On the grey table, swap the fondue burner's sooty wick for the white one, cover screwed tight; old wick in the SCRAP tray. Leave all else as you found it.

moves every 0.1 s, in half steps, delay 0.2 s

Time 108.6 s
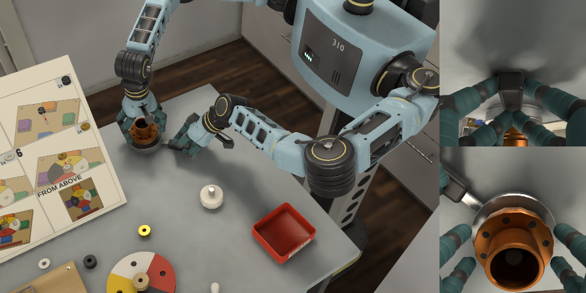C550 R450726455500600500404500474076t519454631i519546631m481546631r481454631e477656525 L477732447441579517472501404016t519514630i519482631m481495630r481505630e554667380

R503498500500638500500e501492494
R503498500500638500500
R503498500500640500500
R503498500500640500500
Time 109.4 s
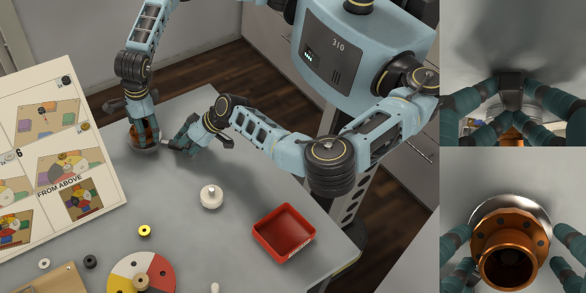C550 R450726455500600500485500599076t519454631i519546631m481546631r481454631e477655525 L477732447441579517472501404016t519514630i519482631m481495630r481505630e554667380

R503498500500640500500
R502498499501640502500
R503498500501640502500 Lt500476487i500542472
R503500500500638500500e501490492
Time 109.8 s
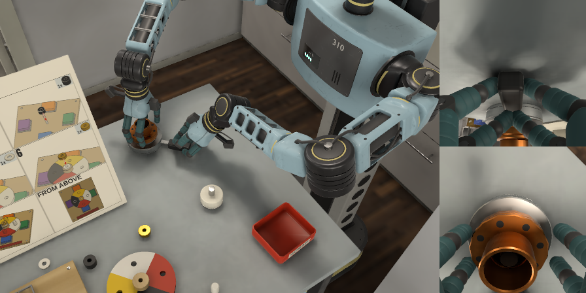C550 R450726455500600500552500585076t519454631i519546631m481546631r481454631e477653525 L477732447441579517472501404016t519514630i519482631m481495630r481505630e554667380

R504498499500638500500
R504498499500638500500
R502498499500640500500
R503498500500640500500
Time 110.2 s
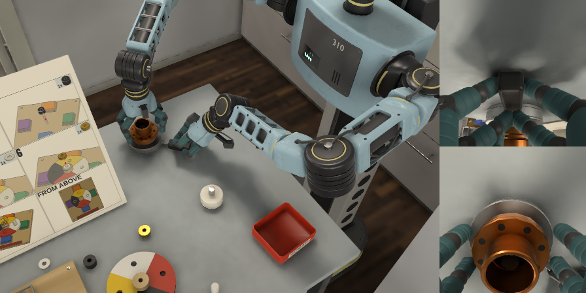C550 R450726455500600500597500523076t519454631i519546631m481546631r481454631e477652524 L477732447441579517472501404016t519514630i519482631m481495630r481505630e554667380

R503498500500640500500
R503498500500638500500
R503498500500638500500e501492492
R502498499500638500500
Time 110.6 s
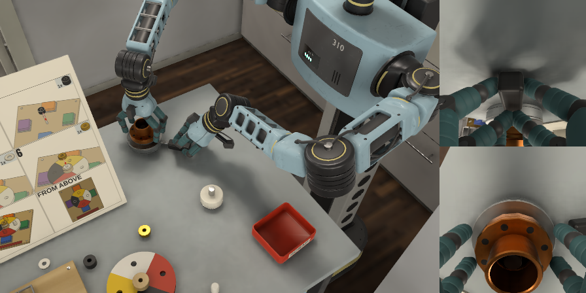C550 R450726455500600500579501438076t519454631i519546631m481546631r481454631e478651524 L477732447441579517472501404016t519514630i519482631m481495630r481505630e554667380

R502498499500630500500
R503500500500614500500
R503500500500584500500
R503498500500548500500
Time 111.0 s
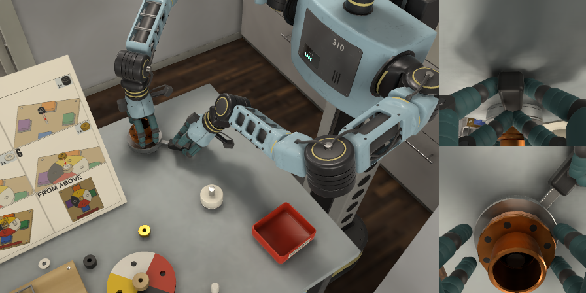C550 R450726455500600501526501403076t519454631i519546631m481546631r481454631e478649523 L477732447441579517472501404016t519514630i519482631m481495630r481505630e554667380

hold
hold
hold
hold
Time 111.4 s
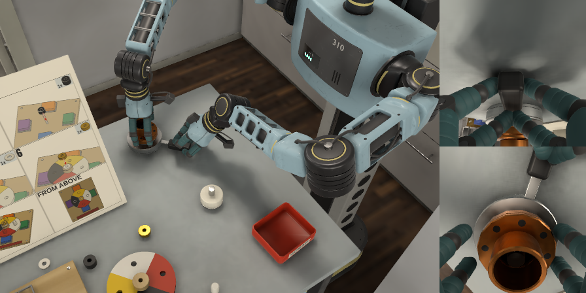C550 R450726455500600501505501400076t519454631i519546631m481546631r481454631e478649523 L477732447441579517472501404016t519514630i519482631m481495630r481505630e554667380

R502500496t500506500i500495500m500495500r500504500
R502500493
Rm500495500r500504500
Rt500505500i500495500m500495500r500505500
Rt500501500i500495500m500495500
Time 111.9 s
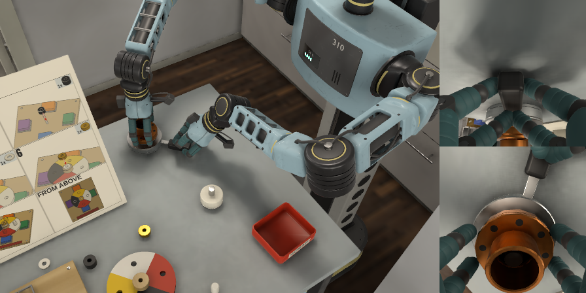C550 R450726454500600501505501400067t519459631i519542631m481542631r481458631e478649522 L477732447441579517472501404016t519514630i519482631m481495630r481505630e554667380

Ri500495500m500499500r500505500
Ri500501500r500505500
R504500499498496501500t500507500i500491500m500490500r500509500
R504500499498474501500t500519497i500473495m500471495r500526495e500498497
R503498500500446500500t500530493i500456486m500455486r500542486
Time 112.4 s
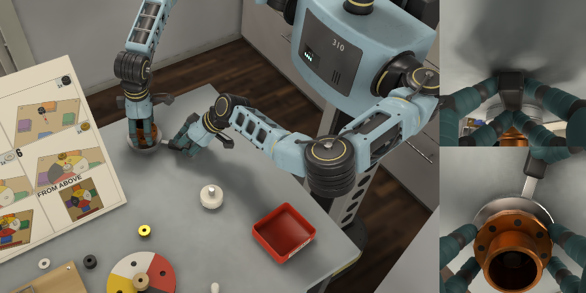C550 R450726454500600500505500400065t519460631i519540631m481542631r481461631e478649522 L477732447441579517472501404016t519514630i519482631m481495630r481505630e554667380

R503498500500412500500t500531491i500453482m500452482r500546482
R503498500500386500500t499530492m500453483
R503496500500370500500
R504496499501364502500
